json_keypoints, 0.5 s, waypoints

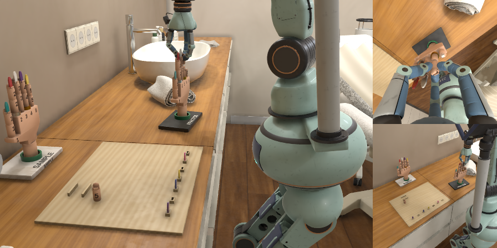R 318 -163 238, 1 -1 -100, -95 -30 -1, 11, tips 0 -14 145, 12 7 146, -11 7 145. Base. Camera 150 1108 482, 12 -93 -36, -99 -12 -1
{"arm": {"points": [316.9, -161.9, 358.5, 333.1, -158.2, 238.6, 303.4, -167.5, 238.3], "thumb": [0.0, -13.7, 145.2], "index": [11.9, 6.7, 145.6], "middle": [-11.3, 6.9, 145.4]}, "base": [0.0, 0.0, 0.000]}

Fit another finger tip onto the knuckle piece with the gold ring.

{"arm": {"points": [316.8, -162.0, 340.4, 335.7, -157.5, 220.5, 300.7, -168.5, 220.2], "thumb": [0.0, 8.6, 131.4], "index": [-17.2, -11.1, 121.6], "middle": [17.6, -10.0, 122.4]}, "base": [0.1, 0.0, 0.000]}
